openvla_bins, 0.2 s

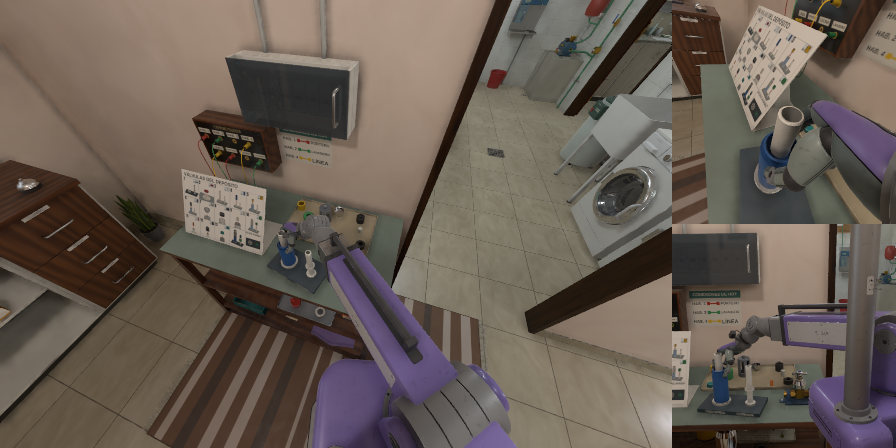R -197 78 886, -39 74 56, -43 -68 59, 50, tips 16 13 123, 23 78 123, 6 78 123, -8 29 64, -17 31 57. Base. Head 4 49. Camera 863, 0 -66 -76

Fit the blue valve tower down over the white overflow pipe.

127 129 129 128 128 128 96 128 128 128 128 128 128 128 128 128 128 128 128 128 128 128 128 128 128 128 128
